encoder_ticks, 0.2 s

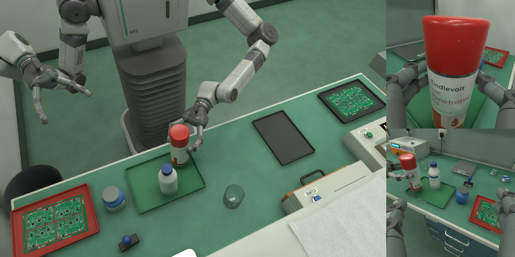R joints 4 17 53 137 -105 93 -124, 423 -375 269, 84 37 -39, 44 -89 11, 126, tips 0 -75 146, 12 74 147, -12 74 147. L joints 60 36 -68 100 -144 12 -65, 610 -84 135, 61 -78 -13, -79 -61 0, 57, tips 0 39 145, 12 -35 146, -12 -35 146. Torso joints 252. Camera 1022 -248 886, -50 25 -83, 41 91 3
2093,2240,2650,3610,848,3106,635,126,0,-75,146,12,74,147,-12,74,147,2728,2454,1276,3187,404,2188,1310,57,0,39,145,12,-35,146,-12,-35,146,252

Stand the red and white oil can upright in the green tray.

2093,2240,2650,3610,848,3106,635,126,0,-75,146,12,74,147,-12,74,147,2730,2454,1273,3184,406,2189,1309,42,0,-2,130,12,0,135,-12,0,135,252
